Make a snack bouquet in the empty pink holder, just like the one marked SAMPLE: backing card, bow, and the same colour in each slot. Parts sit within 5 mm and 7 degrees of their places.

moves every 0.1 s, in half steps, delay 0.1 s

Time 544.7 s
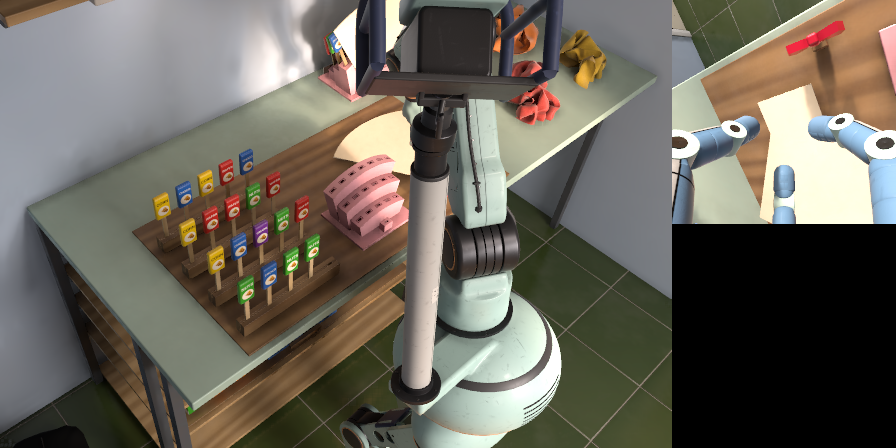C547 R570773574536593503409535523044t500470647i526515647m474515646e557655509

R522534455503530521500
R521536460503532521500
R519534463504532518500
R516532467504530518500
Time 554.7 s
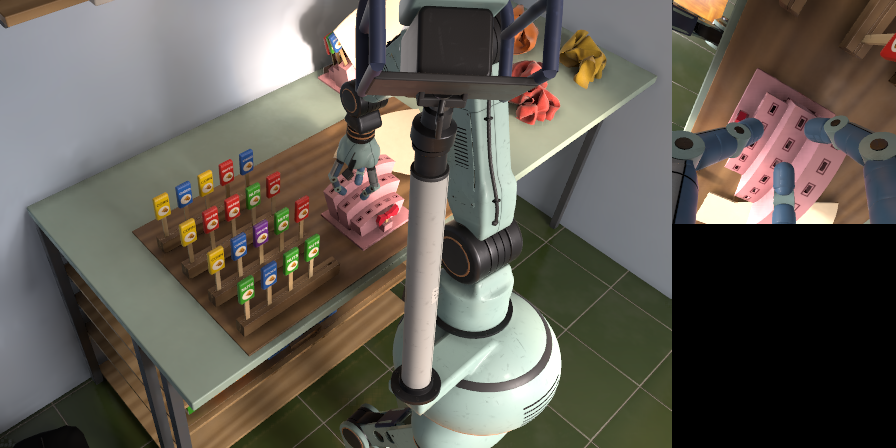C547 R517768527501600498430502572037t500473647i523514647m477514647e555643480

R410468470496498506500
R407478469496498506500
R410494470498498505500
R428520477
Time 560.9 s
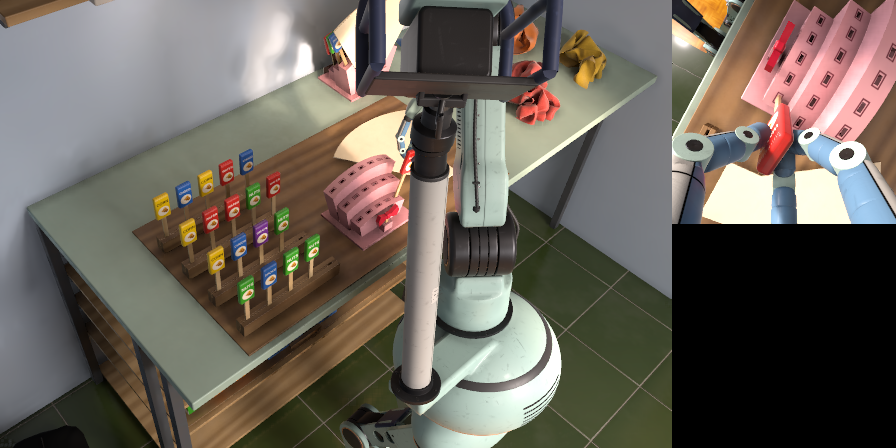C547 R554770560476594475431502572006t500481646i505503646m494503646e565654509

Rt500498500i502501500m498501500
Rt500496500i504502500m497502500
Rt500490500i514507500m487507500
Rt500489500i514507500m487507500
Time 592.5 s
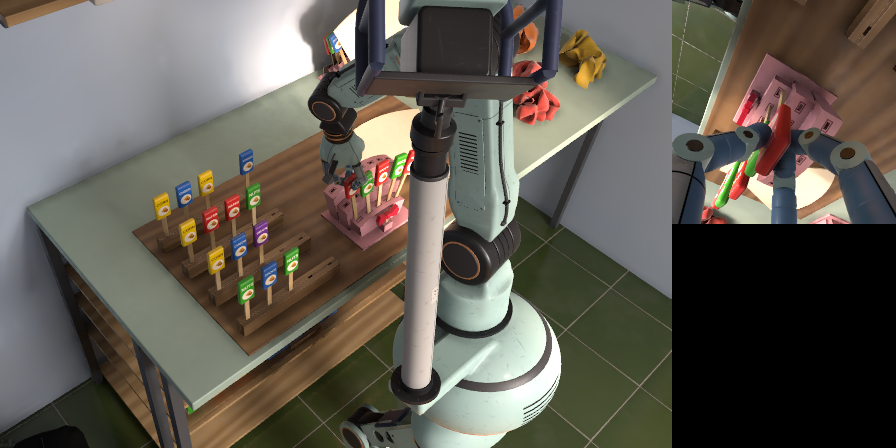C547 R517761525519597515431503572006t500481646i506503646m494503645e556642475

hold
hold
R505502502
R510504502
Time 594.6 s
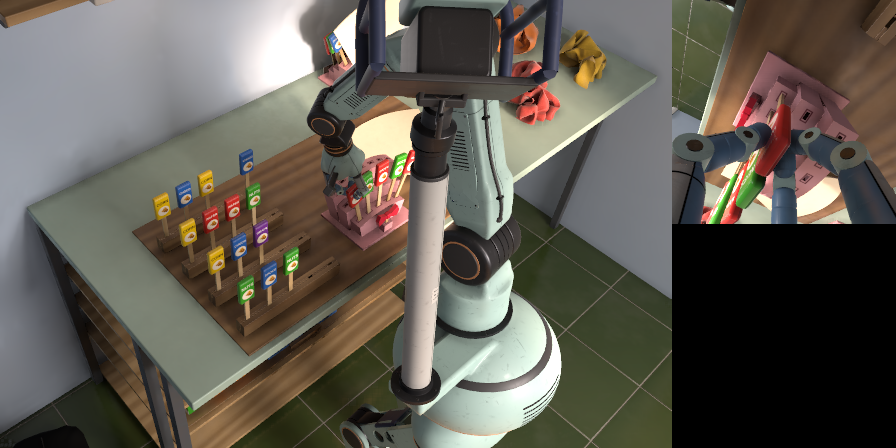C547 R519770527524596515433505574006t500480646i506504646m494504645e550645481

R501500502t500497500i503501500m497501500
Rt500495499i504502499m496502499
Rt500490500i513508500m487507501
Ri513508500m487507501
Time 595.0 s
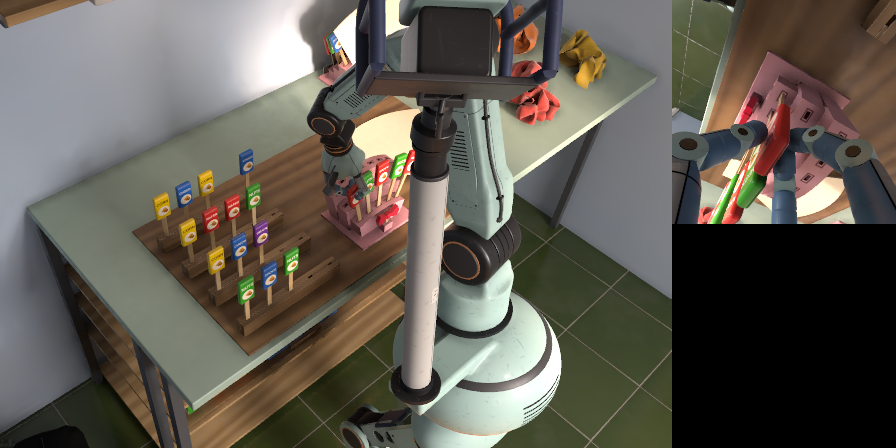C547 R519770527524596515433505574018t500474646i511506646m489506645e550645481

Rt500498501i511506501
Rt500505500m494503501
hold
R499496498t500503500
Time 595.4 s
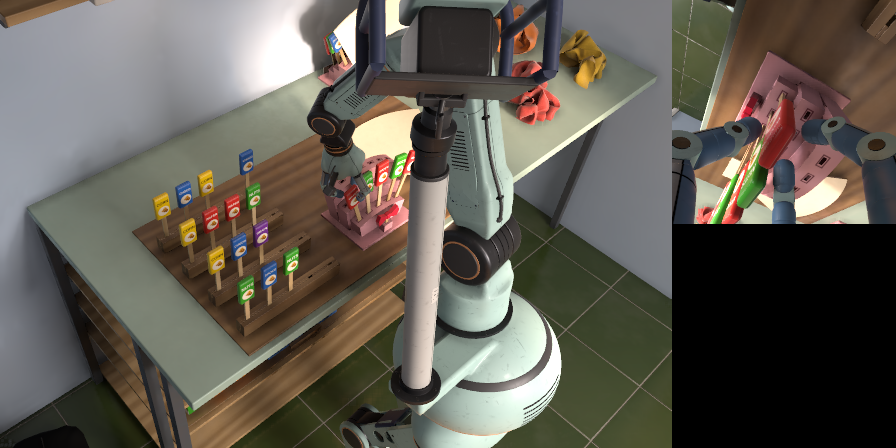C547 R519770527524596515433505574034t500473647i521512646m479512646e550645481

R497486497
R491476495
R477464493
R459458492498500501500
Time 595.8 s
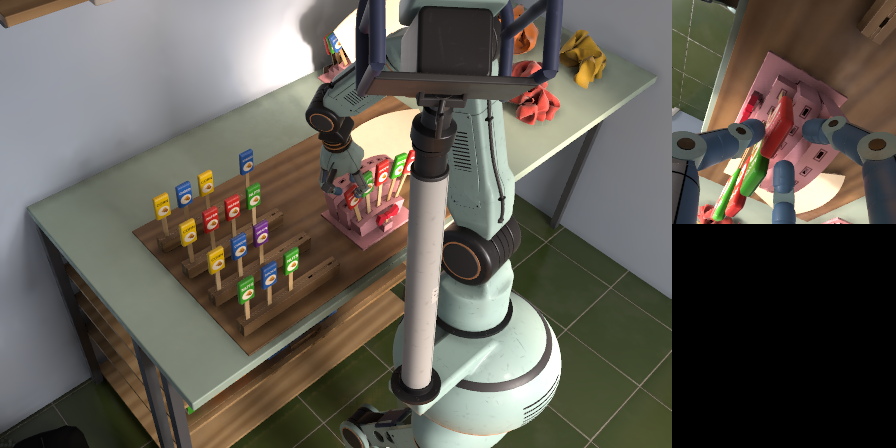C547 R518766526524596515433505574034t500475647i522512646m478512647e551644479

R433472497494500507500
R409488503490498513500
R399498506488498516500
R398502506487498519500
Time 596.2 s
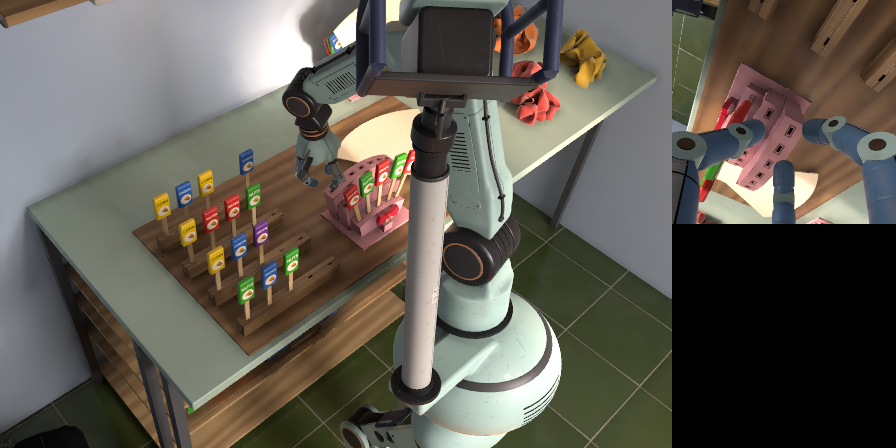C547 R499761526516598510432504573034t500475647i522512647m478512647e546646481

R398504508487500521500
R400506507487500521500
R400508507487498519500
R402514507488498518500
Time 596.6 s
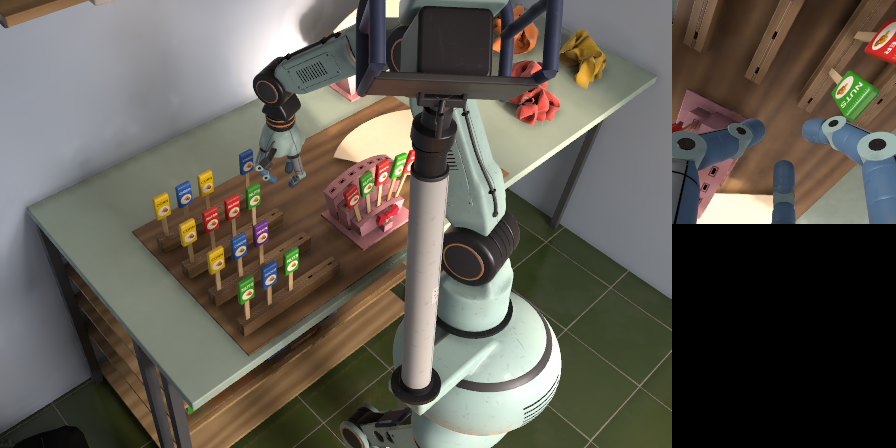C547 R477762527503600500431502573034t500475647i522512647m478512647e537651487

R421532505493500514500
R447548504497500508500
R473552503
R491546500499500503500
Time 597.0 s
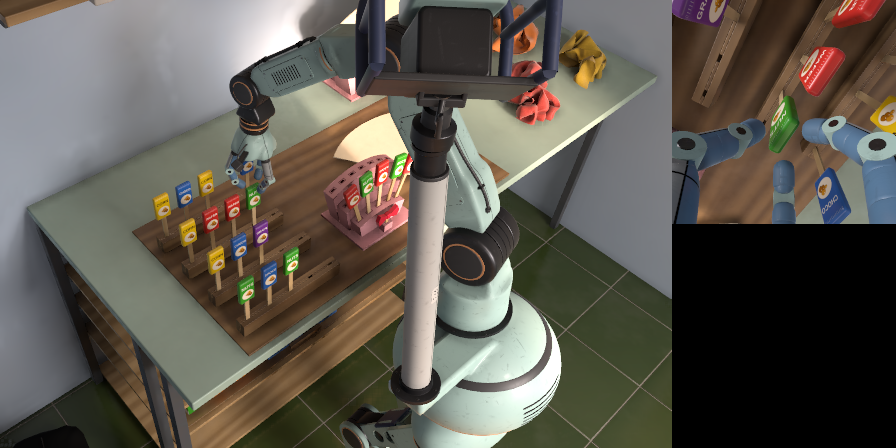C547 R464771527497600496431501573034t500475647i522512647m478512647e527658492

R500526500
hold
hold
hold
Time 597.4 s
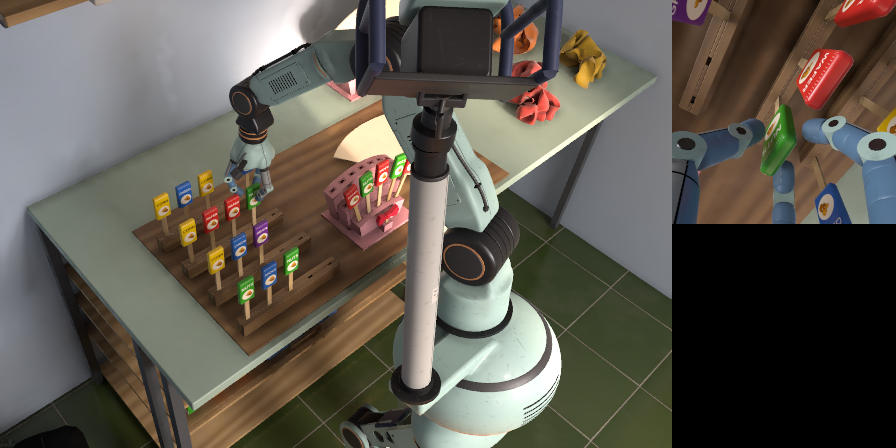C547 R464774527496600496431500573034t500475647i522512647m478512647e526659493

R499500503t500505500i496498500m505497500
R497500503
R497500503t500505500i496498500m505497500
Rt500505500i496498500m505497500
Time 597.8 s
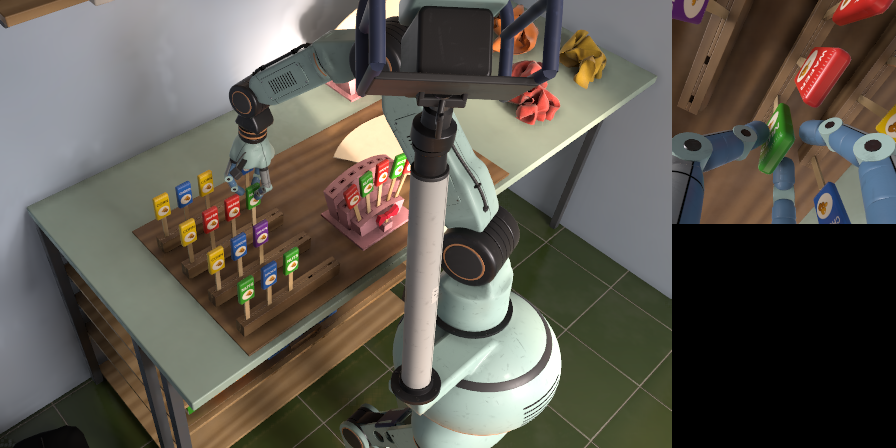C547 R464774528496600496431500573025t500480647i518511647m483510647e526660493

Rt500505500i496498500m505497500
Rt500500499i496497500m505497500
Ri496497500m505497500
Ri496497500m505497500
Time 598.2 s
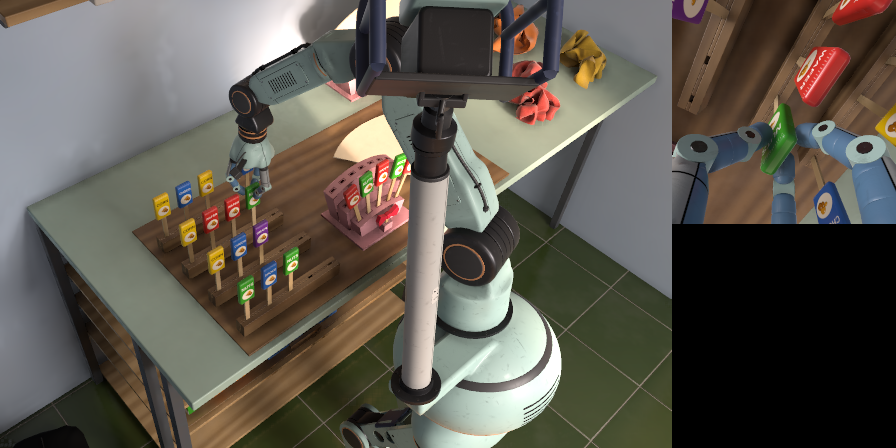C547 R464774528496600496431500573017t500480647i514508647m488507647e526660493

Ri495498500m506497499
Ri495498500m506497499
R500496500t500500501i495497500m501499499
R500482500i495497499
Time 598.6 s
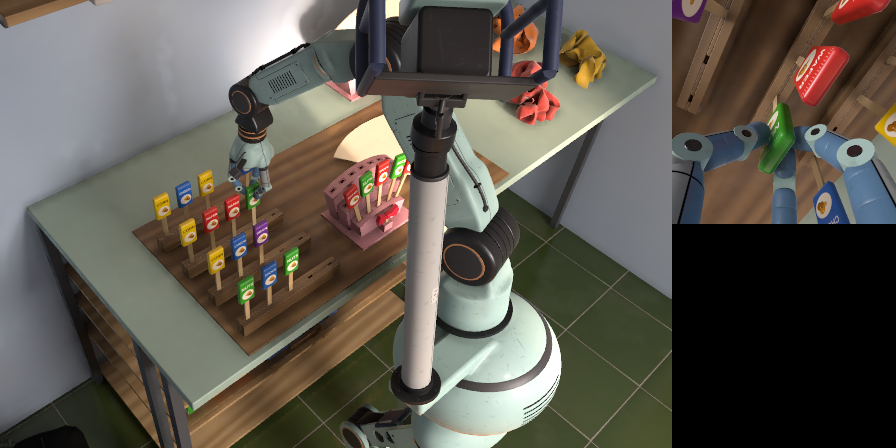C547 R464774528496600496431500573011t500479647i509505647m493505647e526660493

R502462499i495497500
R510440493t500505498i495497497m506496498
R520424487t500511495i489493492m513492493
R541420479t500516492i483490486m519489487
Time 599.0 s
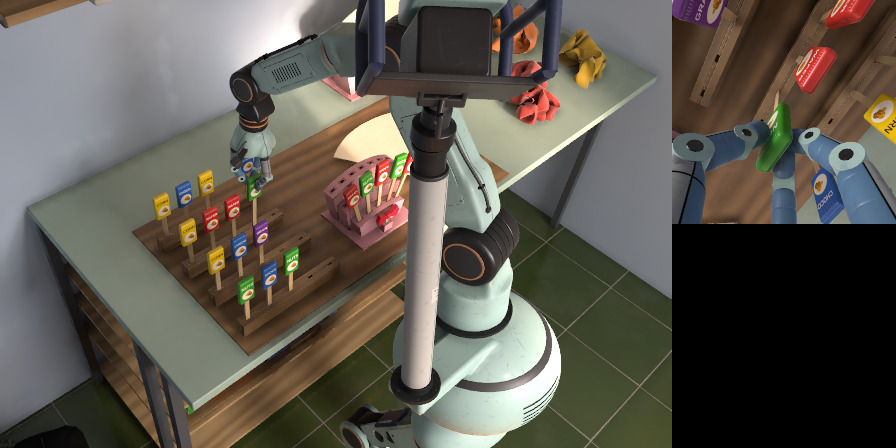C547 R466761527496600497431500573007t500480647i506504647m494504646e532654489

R559424476498500501500t500516492i482490486m519489486
R568424481496500502500i482490487m518489487
R573426487495500502500i483490488
R576428494495500502500
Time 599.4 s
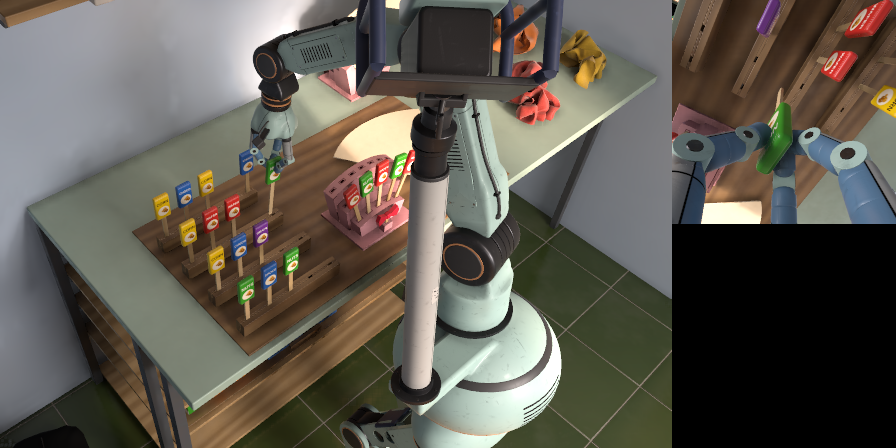C547 R480745522494600495431500573005t500481646i505503646m495503646e548645480

R578430502495500502500
R580432512493500503500
R583436520492500506500
R585442528492500506500
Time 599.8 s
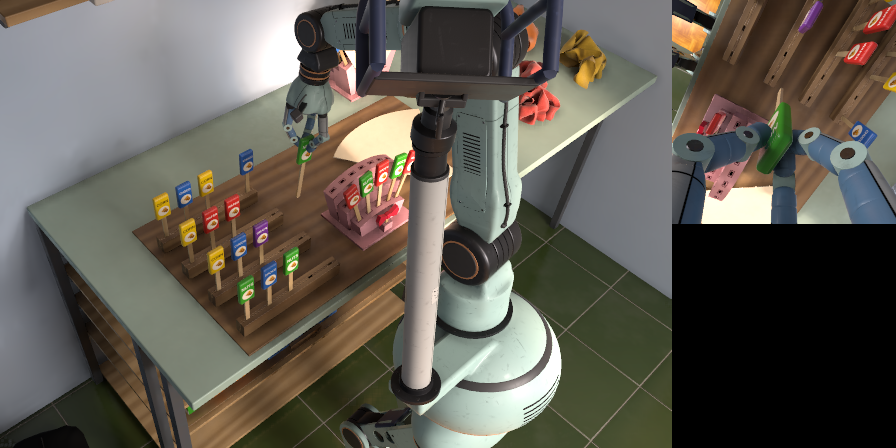C547 R497730524489599490431500573005t500481646i506503646m495503646e561641471

R584448537492500506500
R583458544491498504500
R586464551491498504500
R586476560492500506500
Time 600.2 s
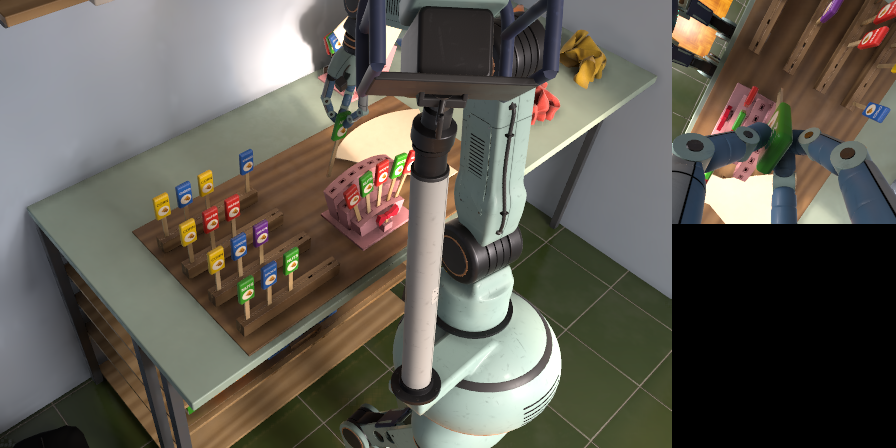C547 R512721532485598484431501572005t500481646i506503646m495503646e565640468

R586486565492500506500
R581500569492500506500
R578514572492500506500
R575530574492498506500
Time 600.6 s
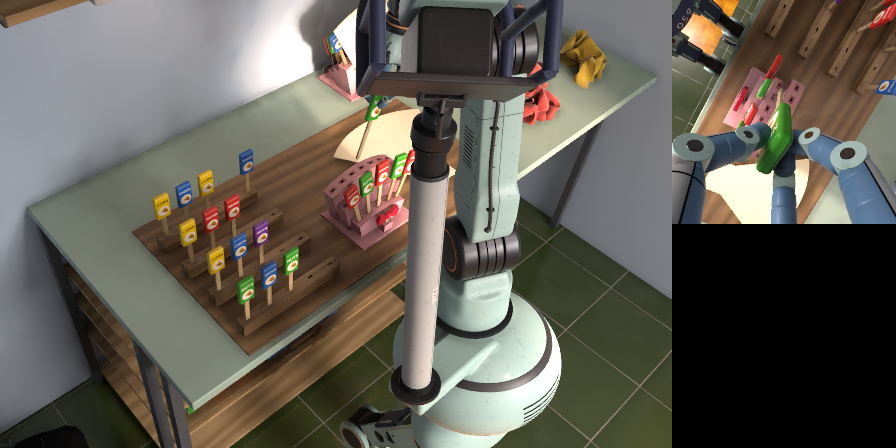C547 R532719547479595477431502572005t500481646i506503646m495503646e563642478

R571542571494498505500
R564554570494500505500
R558564566494500505500
R553574560495500504500
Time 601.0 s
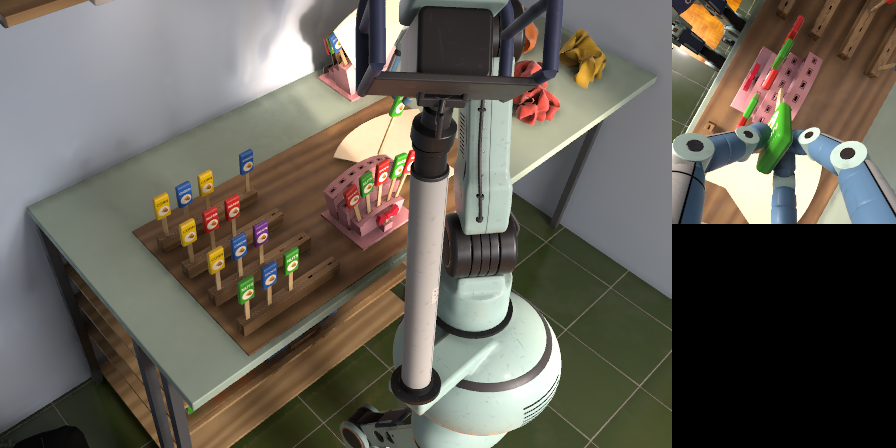C547 R546730562474592472430502572005t500481646i506503646m495503646e564647496

R547580551
R537584543498500501500
R528580533
R519566522
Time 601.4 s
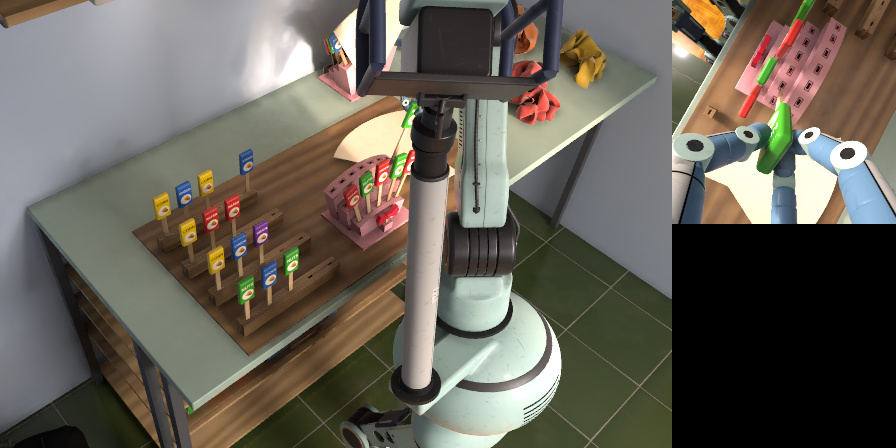C547 R554747571473591469430503571005t500481646i506503646m495503646e567655510

R509544509
R503524501
R500510500
hold
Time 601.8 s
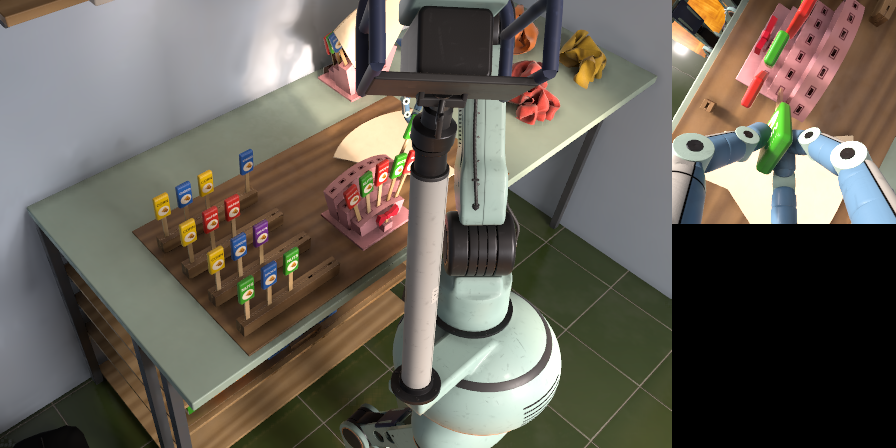C547 R555754572473591470430503571005t500481646i506503646m495503646e567657513

hold
hold
R501504502
R501508502
R498510501
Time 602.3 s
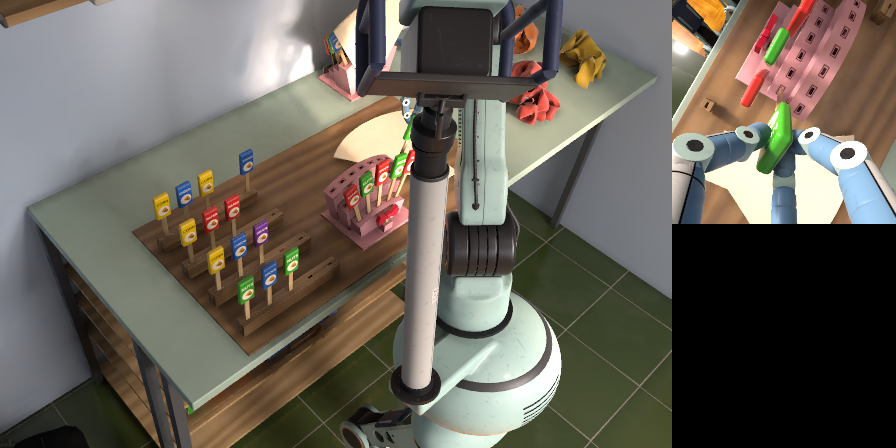C547 R555755573473591470430503571005t500481646i506503646m495503646e567657514

R497512499
R496516495
R494518492
R492520493502500499500
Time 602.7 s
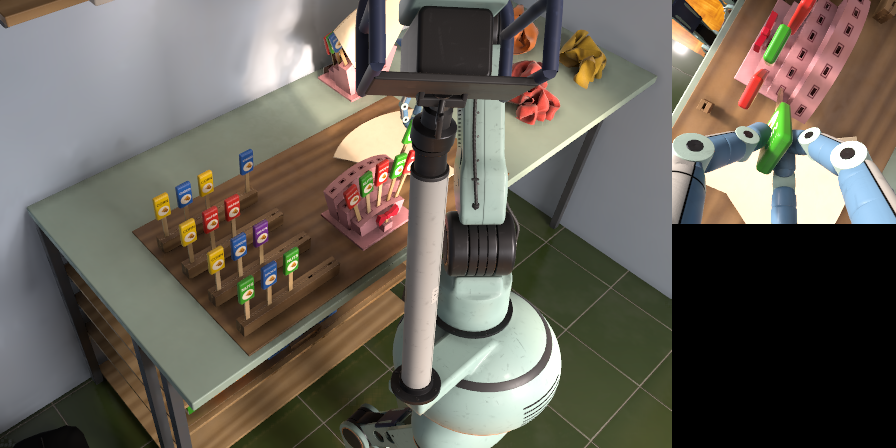C547 R554758572473591470430503571005t500481646i506503646m495503646e567658514

R492522493
R492520493502502499500
R493516494
R497508497
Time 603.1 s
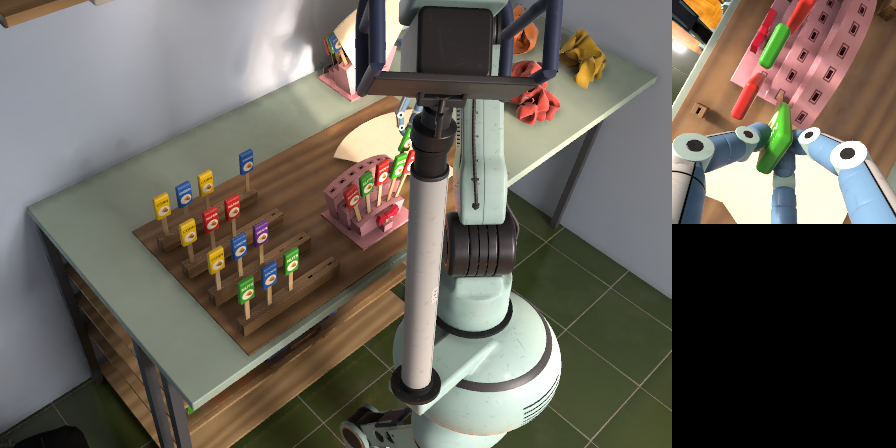C547 R552762570473592471431502572005t500481646i506503646m495503646e566658514

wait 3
Rt500508497i491495494m509495494
Rt500501500i499500500m501500500
Rt500498500i502501500m498501500
Rt500496500i503502500m496502500
R500500500t500490500i514507500m486507500
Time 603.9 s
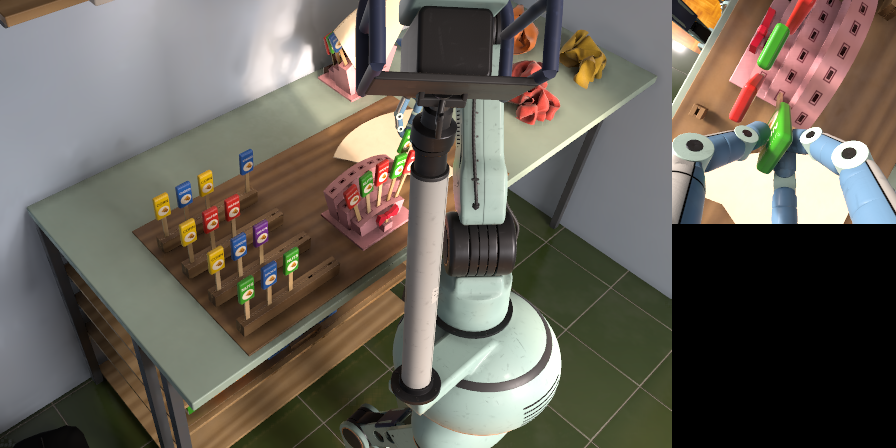C547 R552763570473592471431502572009t500479647i507505646m493504646e566658514

Rt500489499i513507500m486507500
Rt500496500i511506501
Rt500503500
Rt500506500
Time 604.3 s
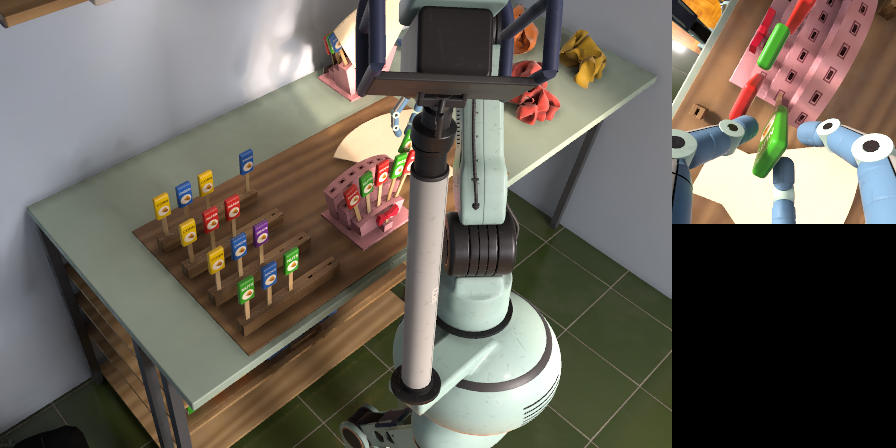C547 R552763570473592471431502572035t500470646i520511647m480511646e566658514

R500498500m499501501
R503490503t500502500
R507480506
R500468504
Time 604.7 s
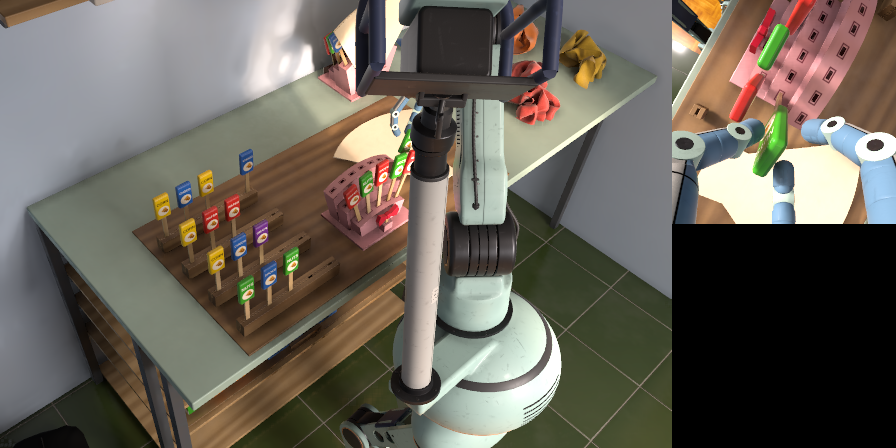C547 R553761570473592471431502572034t500475646i521512647m478512647e567657514

R486456502
R457456493501500497500
R426468481503500497500
R404480471505500496500
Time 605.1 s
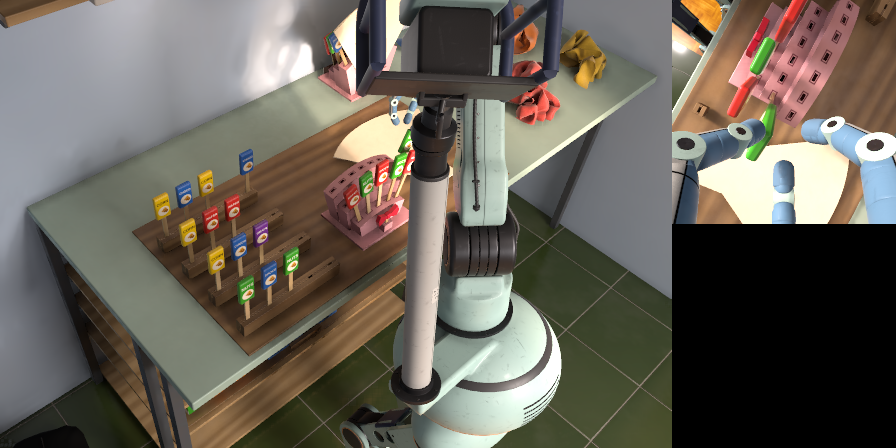C547 R547753570475593472431503572034t500475647i521512647m478512647e563654508

R398490467506500495500
R398496469506500495500
R398500469506500495500
R398504469508500494500
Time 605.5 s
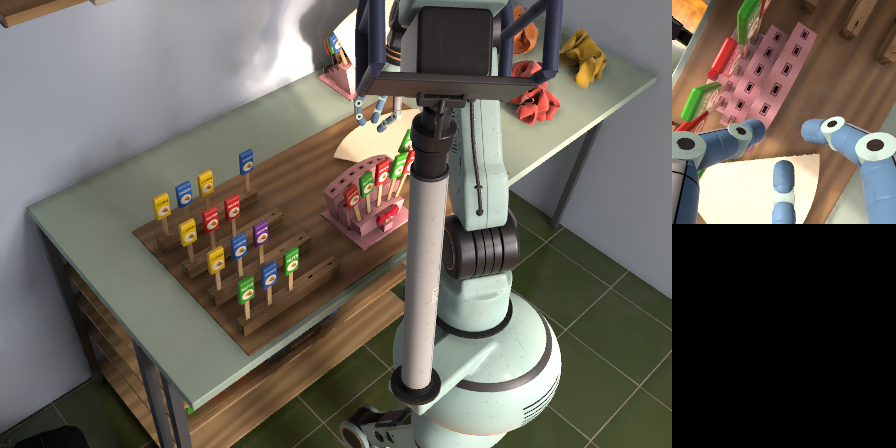C547 R525751563479595476431503572034t500475646i521512647m478512647e556651501

R400508468508500494500
R398510469508500494500
R398510469508500494500
R398512469506500495500
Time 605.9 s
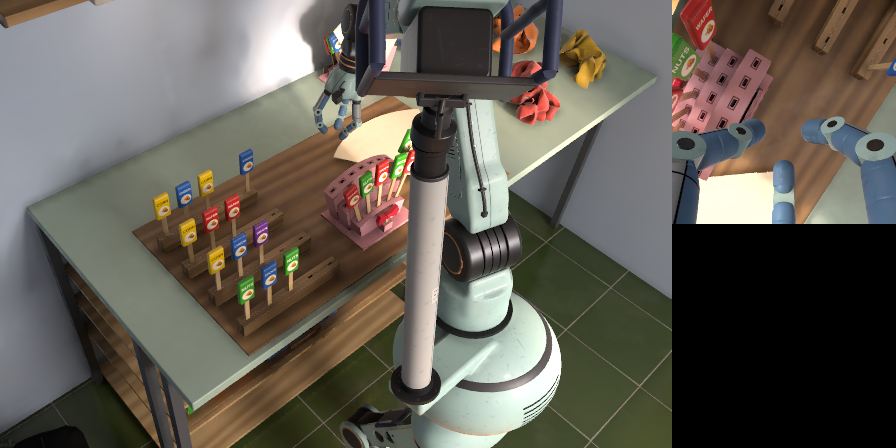C547 R504753556484597483431502572034t500475646i521512647m478512647e548652498

R398514469506500495500
R401516470508500494500
R399516471508500494500
R398518469506500495500
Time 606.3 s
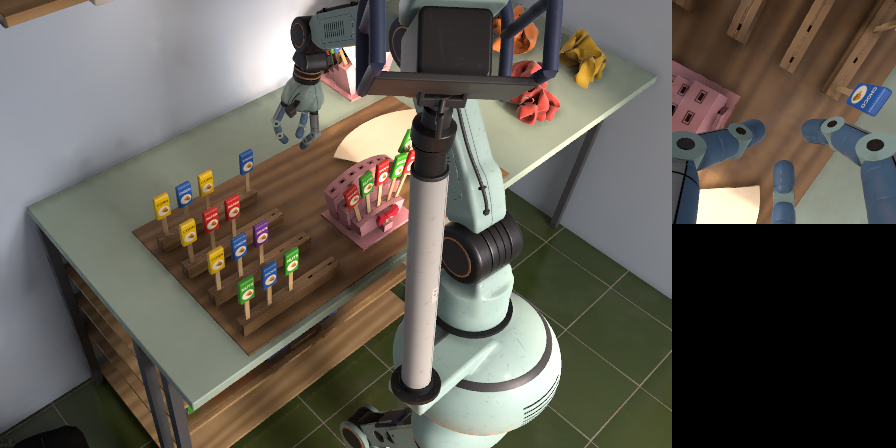C547 R482756550490599488431501572034t500475647i521512647m478512647e538656498

R401518470507500497500
R401518470507500497500
R398518469506500495500
R398520469505500496500
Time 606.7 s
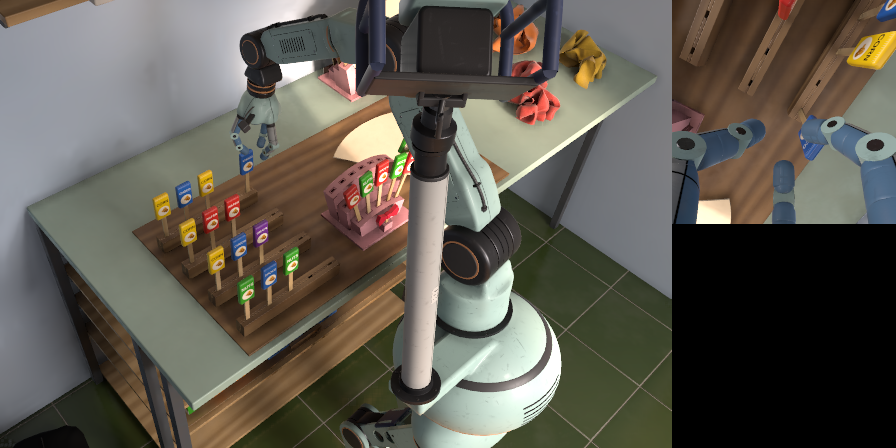C547 R460760543494600493431501572034t500475647i521512647m478512647e525663498

R401522470504502498500
R413528473
R431540478503500501500
R455548487
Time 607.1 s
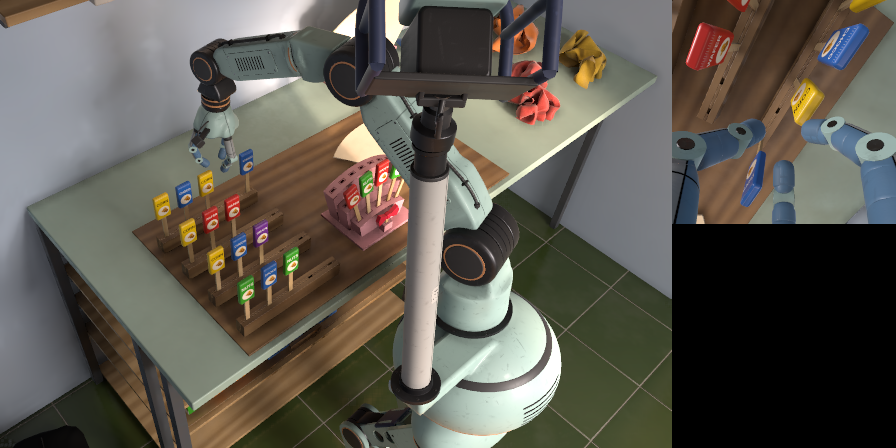C547 R440765537497600496431501573034t500475647i521512647m478512647e512674498

R480546496
R498534501
R503516501
hold
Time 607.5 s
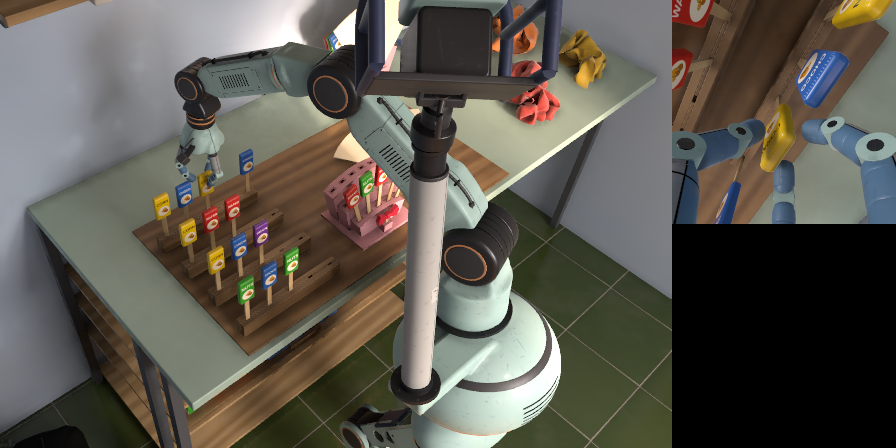C547 R436774536496600496431500573034t500475647i521512647m478512647e509678499

R500500500
hold
R498500501t500505500i495497500m505497500
R497500503
R497500503t500505500i495497500m505497500
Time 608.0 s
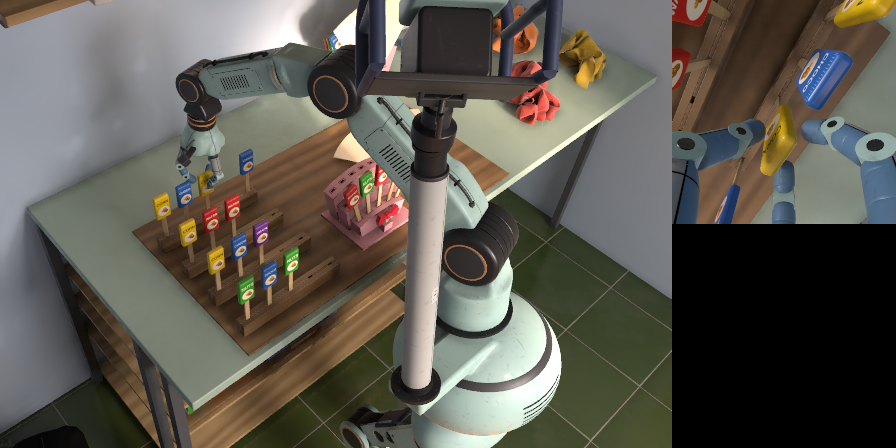C547 R436774536496600496431500573029t500477647i519511647m480511647e509678499

Rt500505500i495497499m505497499
Rt500505500i495497499m505497499
Rt500499500i495497500m505497500
Rt500499499i496498500m504498500
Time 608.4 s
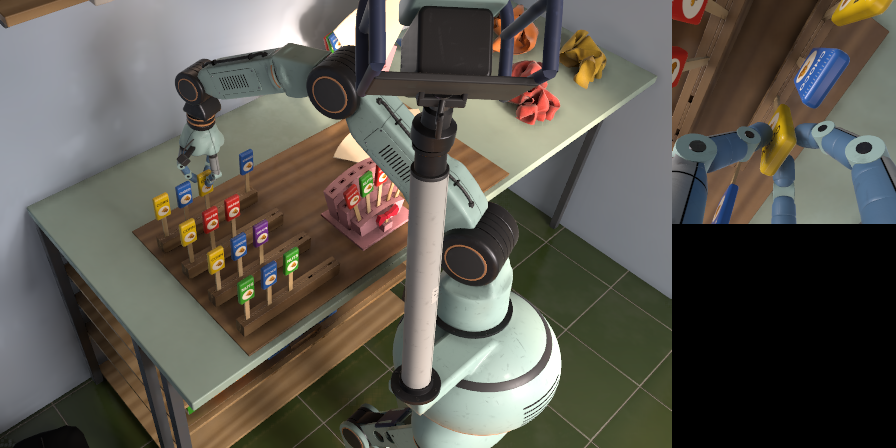C547 R436774536496600496431500573017t500482647i513508646m486508646e509678499

Ri496497500m504498500
Ri495497500m505497500
Ri495497500
Rt500500501i499499499m505497499
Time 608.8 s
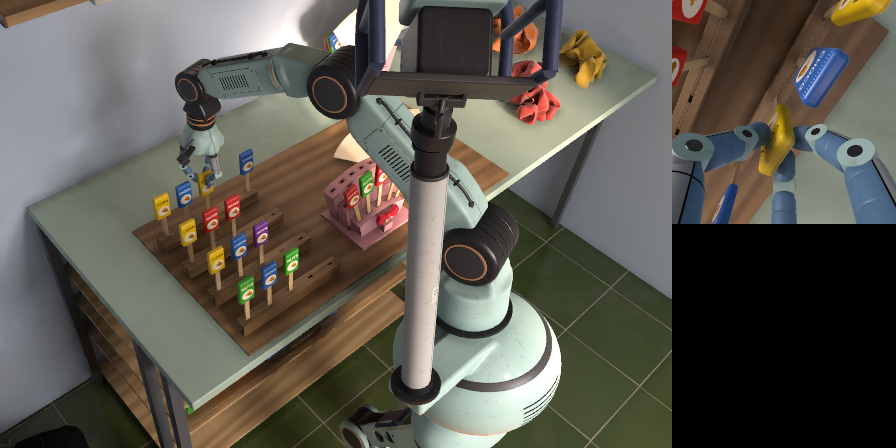C547 R436774536496600496431500573012t500479647i509506647m490506647e509678499

R500488500t500501500i498499499m502499499
R500470500t500507497i492495495m507496495
R510454498t500512494i485491490m514492490
R527444492t500516493i481488487m518489487
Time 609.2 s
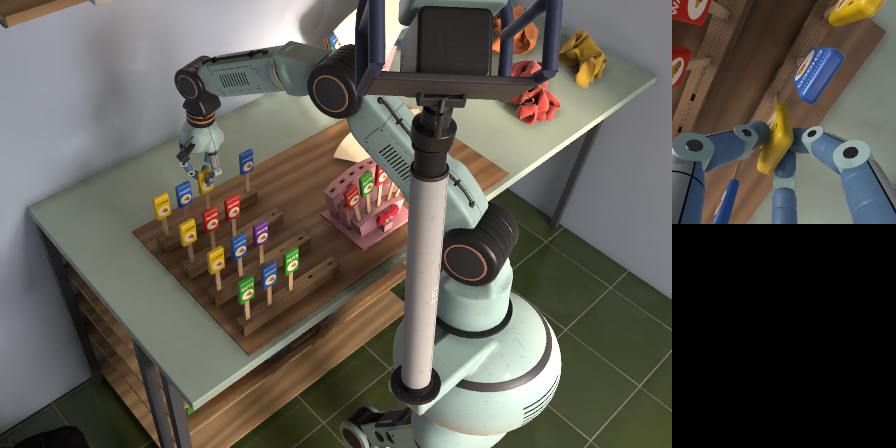C547 R436770536496600497431500573008t500480646i507504646m493504646e511675498

R556446488
R583460485498500501500
R601470486t500514493
R605472490496500500500
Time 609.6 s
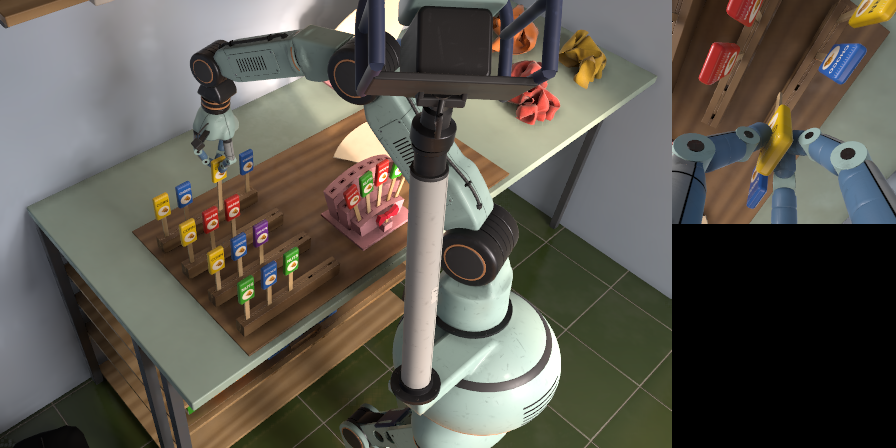C547 R450760533495600496431499573006t500481646i505504646m494504645e524661494

R603470496494500501500
R603470500495500502500
R603468504495500502500
R603466511496500502500
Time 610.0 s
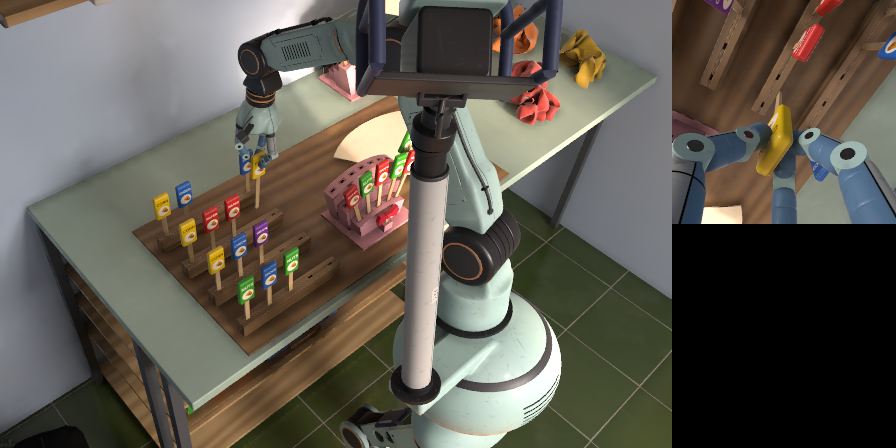C547 R472753533493599493431500573006t500481646i505504646m494504645e540650488

R603466515495500502500
R602466518495498502500
R602468522494498501500
R602470527494500501500
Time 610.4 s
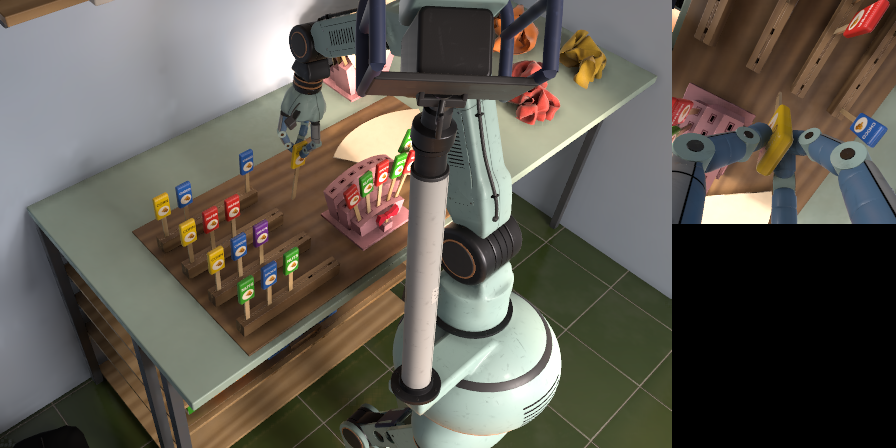C547 R494746536490599489431500572006t500481646i505504646m494504645e553644483

R599472535495500502500
R599474539495500502500
R598480544495500502500
R596488549495498502500
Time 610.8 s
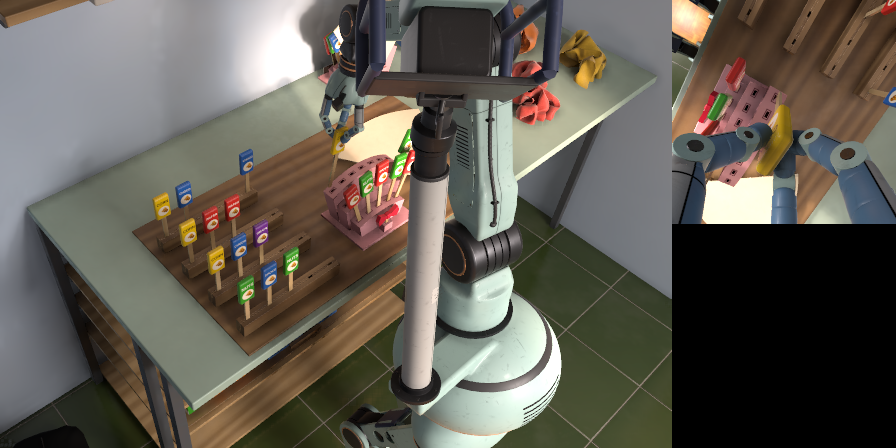C547 R516740543487598485431501572006t500481646i505504646m494504645e559643481

R594496554495498502500
R592508558495500502500
R584522561495500502500
R572536558
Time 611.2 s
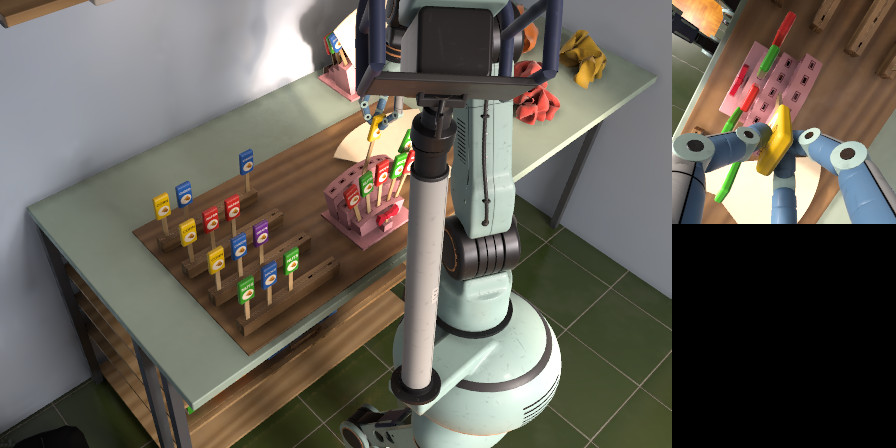C547 R535740554483597481431502572006t500481646i505504646m494504645e561645490

R552544547
R531542530499500498500
R514530516
R505516506
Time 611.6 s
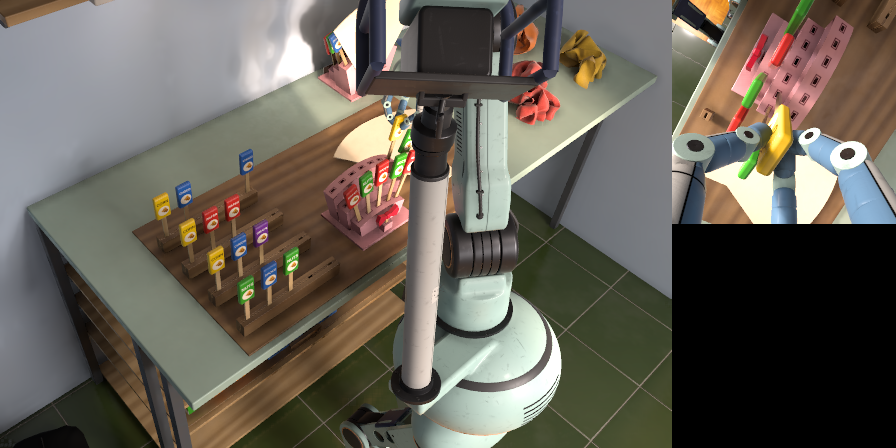C547 R545749563483596479430503572006t500481646i505504646m494504645e562649499

hold
hold
hold
R497504497
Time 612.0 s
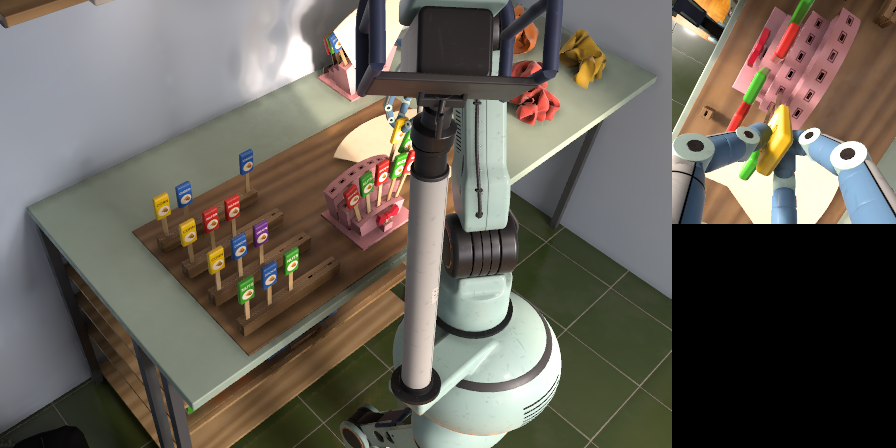C547 R545750563483596479430503572006t500481646i505504646m494504645e562649499

R496510495
R496512495
R497512497
R497516499
